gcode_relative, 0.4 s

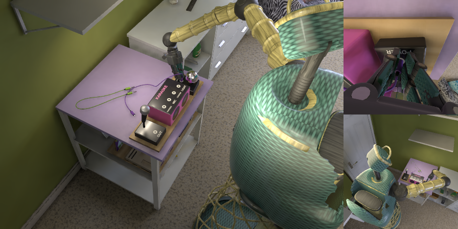R 715 -469 86, -39 15 -91, -25 -97 -5, 15. Base. Camera 51 759 1496, 31 -53 -79, -85 -52 2

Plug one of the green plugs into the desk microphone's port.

G91 G1 X1.1 Y-0.7 Z1.9 A0.0 B0.0 C0.0 S30.7
